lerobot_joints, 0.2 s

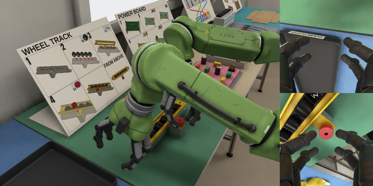R joints -15 1 47 52 148 130 -62, 490 -26 71, -14 22 -97, -85 -53 0, 33, tips 18 -24 147, 18 24 147, -18 24 146, -18 -24 147. L joints -1 20 -5 100 142 114 130, 604 184 107, 36 -1 -93, -90 23 -36, 60, tips 18 38 147, 18 -38 147, -18 -38 147, -18 38 147. Torso joints 770. Base. Camera 407 569 528, 29 -80 -52, -94 -34 0
{"right_j1.pos": -14.8, "right_j2.pos": 0.8, "right_j3.pos": 46.7, "right_j4.pos": 51.8, "right_j5.pos": 147.6, "right_j6.pos": 130.1, "right_j7.pos": -61.7, "right_grip.pos": 26, "right_thumb_x.pos": 18.1, "right_thumb_y.pos": -24.4, "right_thumb_z.pos": 146.8, "right_index_x.pos": 18.4, "right_index_y.pos": 24.4, "right_index_z.pos": 146.6, "right_middle_x.pos": -18.4, "right_middle_y.pos": 23.7, "right_middle_z.pos": 146.3, "right_ring_x.pos": -18.4, "right_ring_y.pos": -23.7, "right_ring_z.pos": 146.6, "left_j1.pos": -1.5, "left_j2.pos": 20.4, "left_j3.pos": -5.0, "left_j4.pos": 99.5, "left_j5.pos": 142.4, "left_j6.pos": 114.4, "left_j7.pos": 130.2, "left_grip.pos": 47, "left_thumb_x.pos": 18.4, "left_thumb_y.pos": 37.8, "left_thumb_z.pos": 146.8, "left_index_x.pos": 18.4, "left_index_y.pos": -37.8, "left_index_z.pos": 146.8, "left_middle_x.pos": -18.4, "left_middle_y.pos": -37.8, "left_middle_z.pos": 146.8, "left_ring_x.pos": -18.4, "left_ring_y.pos": 37.8, "left_ring_z.pos": 146.8, "t1.pos": 769.9, "forward.pos": 0.0, "left.pos": 0.0, "turn_left.pos": 0.0}

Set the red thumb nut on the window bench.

{"right_j1.pos": -14.7, "right_j2.pos": -3.0, "right_j3.pos": 42.9, "right_j4.pos": 62.9, "right_j5.pos": 151.8, "right_j6.pos": 123.5, "right_j7.pos": -28.3, "right_grip.pos": 26, "right_thumb_x.pos": 18.1, "right_thumb_y.pos": -24.9, "right_thumb_z.pos": 146.7, "right_index_x.pos": 18.4, "right_index_y.pos": 25.2, "right_index_z.pos": 146.5, "right_middle_x.pos": -18.4, "right_middle_y.pos": 23.8, "right_middle_z.pos": 146.2, "right_ring_x.pos": -18.4, "right_ring_y.pos": -24.0, "right_ring_z.pos": 146.6, "left_j1.pos": -1.5, "left_j2.pos": 20.4, "left_j3.pos": -5.0, "left_j4.pos": 99.5, "left_j5.pos": 142.4, "left_j6.pos": 114.3, "left_j7.pos": 130.2, "left_grip.pos": 47, "left_thumb_x.pos": 18.4, "left_thumb_y.pos": 38.0, "left_thumb_z.pos": 146.5, "left_index_x.pos": 18.4, "left_index_y.pos": -38.2, "left_index_z.pos": 146.9, "left_middle_x.pos": -18.4, "left_middle_y.pos": -38.2, "left_middle_z.pos": 146.9, "left_ring_x.pos": -18.4, "left_ring_y.pos": 38.1, "left_ring_z.pos": 146.9, "t1.pos": 769.9, "forward.pos": 0.1, "left.pos": -0.1, "turn_left.pos": 0.0}
